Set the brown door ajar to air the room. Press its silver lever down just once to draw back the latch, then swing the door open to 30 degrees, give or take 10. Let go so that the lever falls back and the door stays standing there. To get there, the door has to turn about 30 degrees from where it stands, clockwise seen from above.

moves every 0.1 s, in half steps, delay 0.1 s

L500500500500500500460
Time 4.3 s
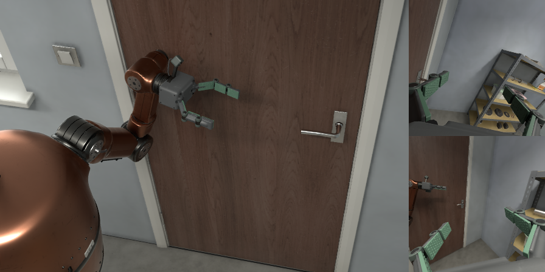C548 R435775377579507561559464428138e331839326 L494774518587507451452483414138e415852564

L504504502501498498460
L510514503503496495460
L525532509506488489460
L542552516508482486460
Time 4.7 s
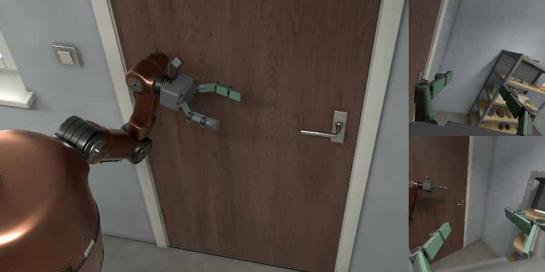C548 R435775377579507561559464428138e331839326 L495776519588506452453485413119e414854562

L556570523513474484460
L566582529518468484460
L570588538522466489460
L570590543523466496460
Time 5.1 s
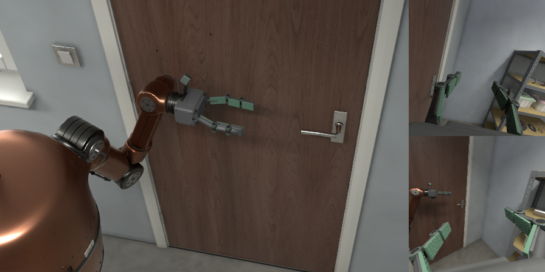C548 R435775377579507561559464428138e331839326 L506789523595500468468497405083e406865546

L566584547527468505461
L561576547529470514500
L555564546530474521500e529498502
L547556544529478527500
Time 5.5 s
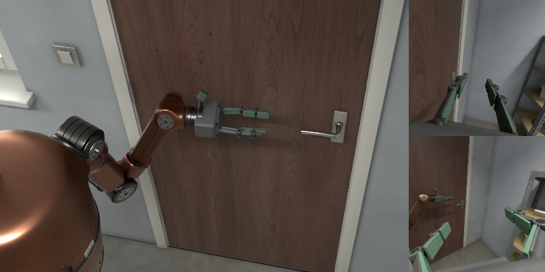C548 R435775377579507561559464428138e331839326 L517802530599506486485511402051e401870536

L541548538528482529500
L535540535528486531500
L531534531528490533500
L531530526529494534500
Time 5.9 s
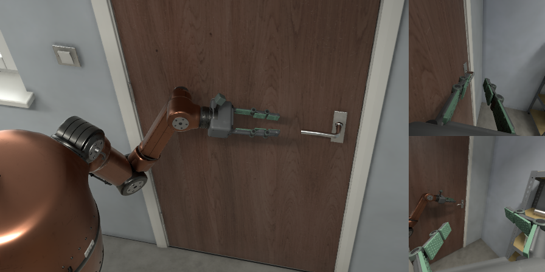C548 R435775377579507561559464428138e331839326 L526813538597526502493530405039e410867541

L529528522528496533500
L526526519528498533500
L524522515526498532500
L522520510526500532500
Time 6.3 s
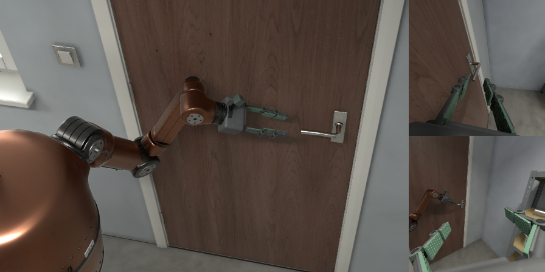C548 R435775377579507561559464428138e331839326 L531818542589545510488544411039e421859552

L519514508521500525500
L511508504514502517500e531464531
L507506504508500511500e514472528
L505504503e503476529
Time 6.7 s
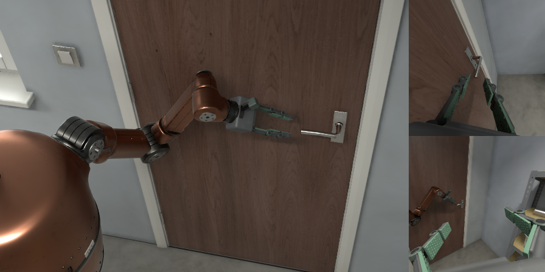C548 R435775377579507561559464428138e331839326 L535821543581556516481553417039e430851559

L504504500e497484519
hold
hold
hold
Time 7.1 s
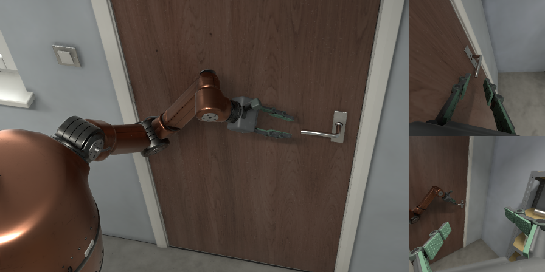C548 R435775377579507561559464428138e331839326 L535822544580557517480553418039e430847563

L508504502
L519510503500502500500
L536522506
L551532507
L557538508
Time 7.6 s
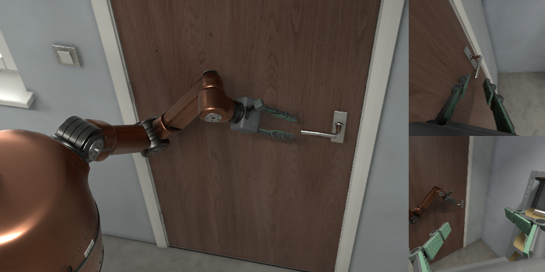C548 R435775377579507561559464428138e331839326 L539823544580557517479553418039e430847562

L559538509499502497500
L550534509
L539528508
L529520505500500500500
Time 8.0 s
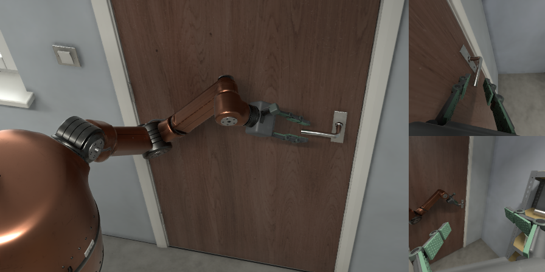C548 R435775377579507561559464428138e331839326 L549831546581557516479553418039e432848560

L521514503500500500460
L514508503
L508504502
L504502502
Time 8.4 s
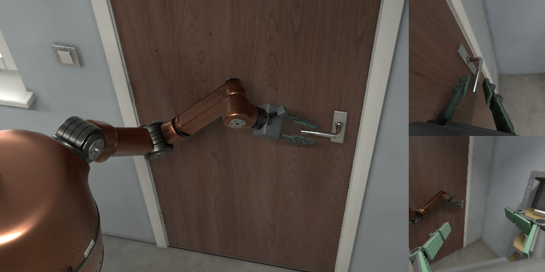C548 R435775377579507561559464428138e331839326 L554834547581557516479553418032e434848559

hold
hold
hold
L500506500498500495500e490516490
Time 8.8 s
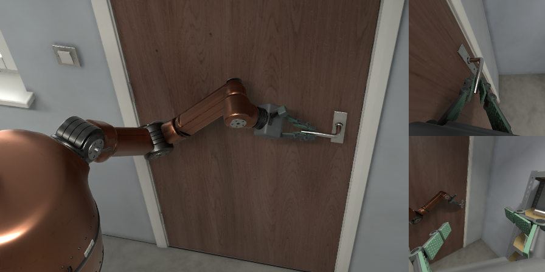C548 R435775377579507561559464428138e331839326 L554834547581557515479553418014e434848559

L500510500498500487500
L500520500495500477500
L503526499491498470500
L503530499491498463500
